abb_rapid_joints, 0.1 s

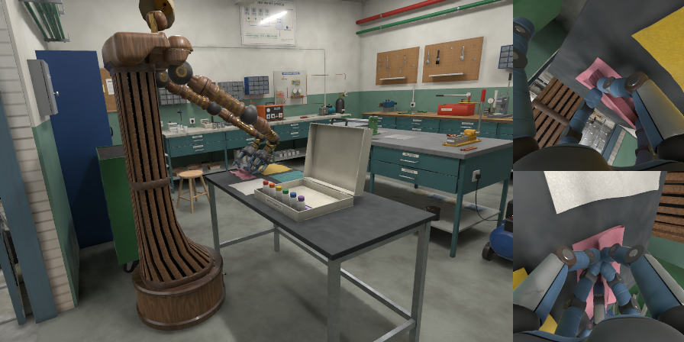R joints 10 57 -95 43 96 -95 -97, 574 -56 35, -67 5 -74, -48 74 47, 5, tips 0 -9 178, 13 3 178, -2 15 173, -6 3 179. L joints 15 62 -111 47 104 -92 -148, 576 134 34, -66 5 -75, 75 0 -66, 0, tips 0 11 176, 116 0 177, -3 -8 174, -116 0 177. Torso joints 524. Base. Camera -396 -1877 590, 47 85 -26, 87 -49 -5
T_ROB_R: MoveAbsJ [10.4,56.6,-95.5,43.0,96.3,-95.0,-97.3], vmax, fine, tool0;
T_ROB_R: g_MoveTo 4.7;
T_ROB_R: Set_thumb [0.0,-8.9,178.0];
T_ROB_R: Set_index [13.2,3.2,177.7];
T_ROB_R: Set_middle [-1.9,15.4,173.4];
T_ROB_R: Set_ring [-6.2,3.4,179.1];
T_ROB_L: MoveAbsJ [15.1,62.3,-110.5,46.7,103.6,-92.4,-147.8], vmax, fine, tool0;
T_ROB_L: g_MoveTo 0.0;
T_ROB_L: Set_thumb [0.0,10.7,176.0];
T_ROB_L: Set_index [116.2,0.0,176.7];
T_ROB_L: Set_middle [-3.0,-8.0,173.7];
T_ROB_L: Set_ring [-116.2,0.2,176.7];
Set_torso [523.8];
Set_base [0.0,0.0,0.0];

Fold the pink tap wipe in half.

T_ROB_R: MoveAbsJ [9.9,56.6,-95.3,42.0,96.3,-95.1,-97.9], vmax, fine, tool0;
T_ROB_R: g_MoveTo 0.0;
T_ROB_R: Set_thumb [0.0,9.8,165.2];
T_ROB_R: Set_index [-14.2,0.1,158.8];
T_ROB_R: Set_middle [0.0,-1.8,162.2];
T_ROB_R: Set_ring [23.6,0.1,156.4];
T_ROB_L: MoveAbsJ [14.6,62.2,-110.3,45.6,103.6,-92.7,-148.3], vmax, fine, tool0;
T_ROB_L: Set_thumb [0.0,-3.2,167.1];
T_ROB_L: Set_index [116.7,0.0,176.5];
T_ROB_L: Set_middle [0.0,10.5,161.0];
T_ROB_L: Set_ring [-115.9,0.1,176.9];
